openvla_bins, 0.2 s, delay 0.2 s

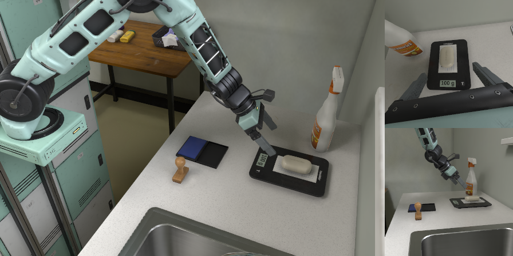R 229 29 976, 65 68 34, -22 59 -78, 110. Camera 748, 0 -79 -61

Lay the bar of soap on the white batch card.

128 128 128 128 128 128 255
